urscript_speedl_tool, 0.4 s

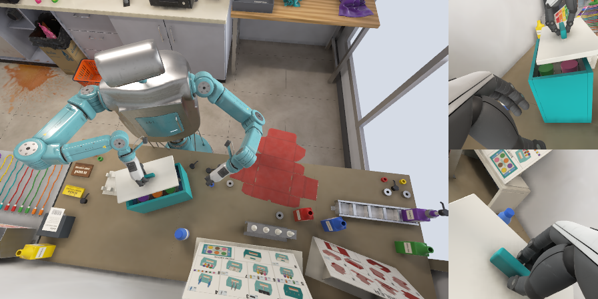R -376 934 244, 1 100 -3, 29 -3 -96, 11, tips 15 33 124, 22 59 126, 4 59 126. L -61 943 262, -29 93 23, 69 3 73, 50, tips 15 -14 124, 21 -79 125, 4 -80 125. Base. Camera 1205, -1 93 38, 100 1 0

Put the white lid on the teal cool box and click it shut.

speedl(in_tool([0.025, 0.040, 0.015, 0.00, 0.00, 0.00]), a=5) # right
rq_move(255) # right
set_thumb([0.000, 0.000, 0.000]) # right
set_index([0.000, 0.000, 0.000]) # right
set_middle([0.000, 0.000, 0.000]) # right
speedl(in_tool([0.000, 0.000, 0.000, 0.00, 0.00, 0.00]), a=5) # left
rq_move(120) # left
set_thumb([0.000, 0.000, 0.000]) # left
set_index([0.000, 0.000, 0.000]) # left
set_middle([0.000, 0.000, 0.000]) # left
set_base([0.000, 0.000, 0.000])
